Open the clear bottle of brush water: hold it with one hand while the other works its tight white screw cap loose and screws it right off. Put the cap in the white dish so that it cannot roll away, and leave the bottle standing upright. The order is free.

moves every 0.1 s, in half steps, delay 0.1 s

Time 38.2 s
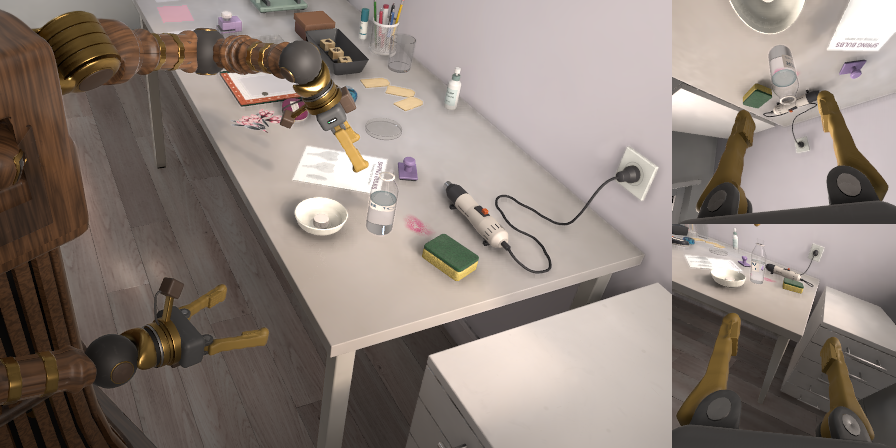C538 R478690435575517564565500424100e375650366 L522668522553585508485500599079e440644572

hold
hold
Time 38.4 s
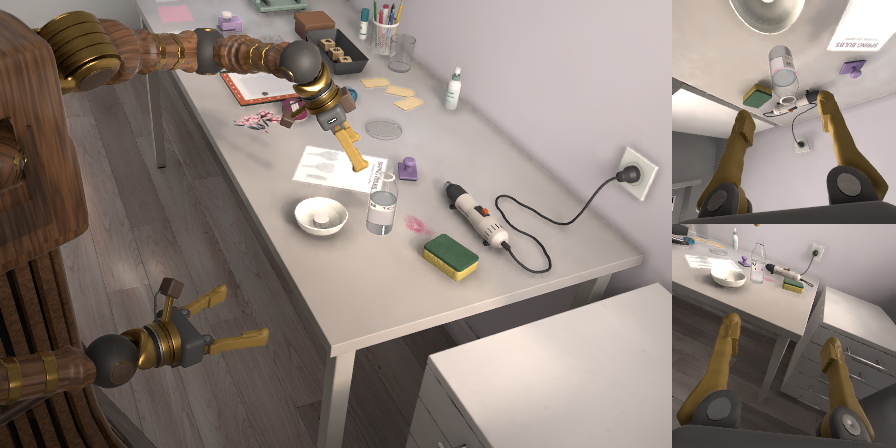C538 R478690435575517564565500424100e375650366 L522668522553585508485500599079e440644572

hold
hold
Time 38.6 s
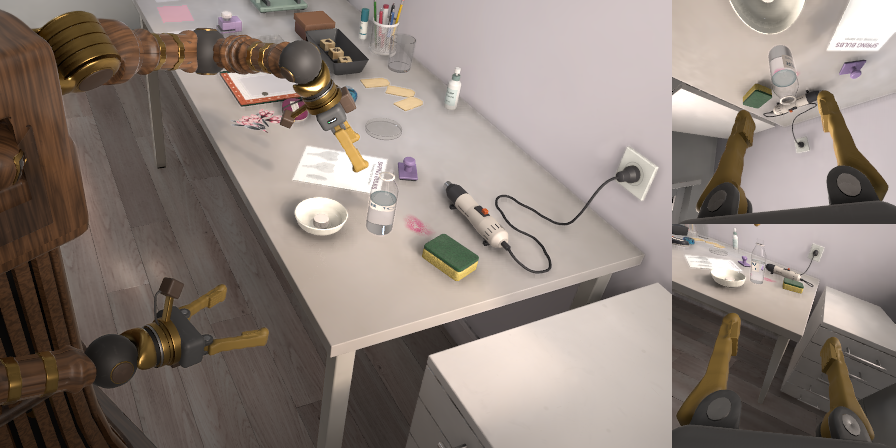C538 R478690435575517564565500424100e375650366 L522668522553585508485500599079e440644572

hold
hold
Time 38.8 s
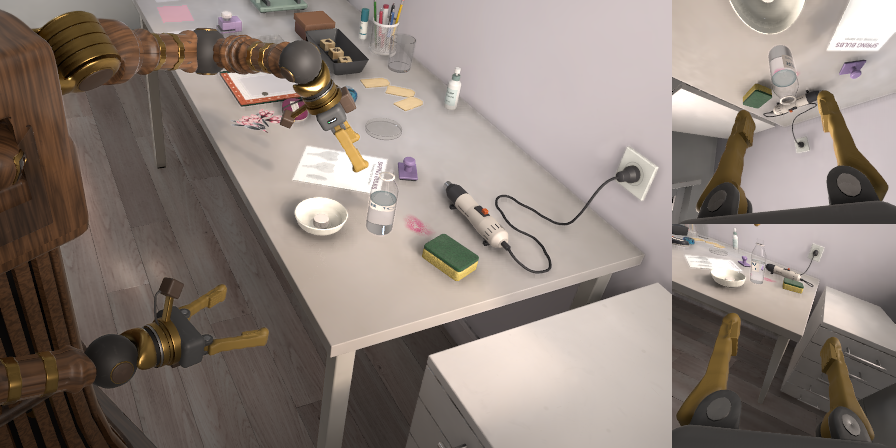C538 R478690435575517564565500424100e375650366 L522668522553585508485500599079e440644572

done
